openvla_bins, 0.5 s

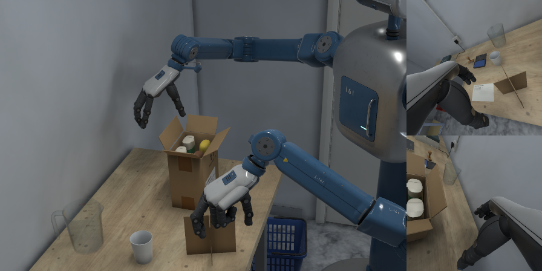R -154 -66 2068, 6 87 48, -89 26 -37, 136, tips 21 -15 175, 30 148 177, 6 149 178, -18 150 173, -40 147 146. L 61 250 1534, 6 88 48, 97 -17 19, 113, tips 22 2 177, 33 -131 178, 9 -135 178, -14 -57 94, -30 -55 85. Camera 1165, -5 -87 -48

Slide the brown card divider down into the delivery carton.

128 128 128 128 128 128 255 128 128 128 128 128 128 128 128 128 128 128 128 128 128 128 117 122 143 133 191 162 141 128 115 128 128 142 128 128 141 128 128 128 128 128 128 128
